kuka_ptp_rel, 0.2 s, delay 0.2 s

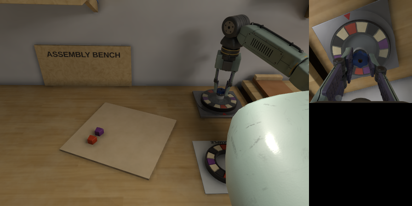R joints 43 103 -80 74 100 -103 -127, 816 -50 78, 0 0 -100, 34 94 0, 29. Torso joints 611. Base. Camera 44 261 543, 82 -5 -57, -4 -100 3

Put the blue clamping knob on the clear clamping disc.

PTP_REL {A1 0.17, A2 1.03, A3 -1.27, A4 0.11, A5 1.29, A6 0.99, A7 24.74}
GRIP(19.4)
